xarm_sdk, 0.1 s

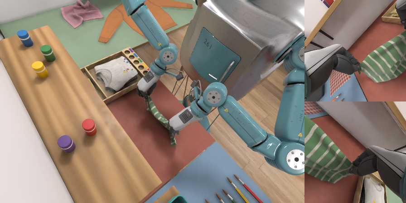R 395 -81 163, -6 1 -100, 99 -8 -6, 0, tips 15 37 125, 21 50 126, 6 47 125. L 412 125 202, -6 1 -100, -99 9 6, 0, tips 17 -42 124, 21 -52 126, 6 -43 124. Base. Camera 715 248 866, -39 -35 -85, -79 61 11
right.set_servo_cartesian([395.1, -80.9, 162.9, -176.4, -0.2, 85.1])
right.set_gripper_position(0)
right.move_thumb(15.5, 36.9, 125.4)
right.move_index(21.3, 50.2, 125.6)
right.move_middle(6.3, 47.5, 125.5)
left.set_servo_cartesian([411.7, 124.9, 202.2, 176.5, 0.1, -95.2])
left.set_gripper_position(0)
left.move_thumb(17.5, -41.5, 123.8)
left.move_index(20.7, -51.5, 126.0)
left.move_middle(5.6, -43.3, 123.6)
base.move(0.0, 0.0, 0.0)

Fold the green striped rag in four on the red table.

right.set_servo_cartesian([410.9, -81.6, 158.6, -179.0, 0.1, 85.1])
right.move_thumb(18.4, 69.7, 110.4)
right.move_index(18.8, 29.3, 115.7)
right.move_middle(4.9, 37.6, 119.7)
left.set_servo_cartesian([429.6, 123.5, 198.1, 178.8, 0.0, -95.2])
left.move_thumb(18.3, -67.8, 111.0)
left.move_index(18.7, -30.6, 116.3)
left.move_middle(4.8, -36.8, 119.5)
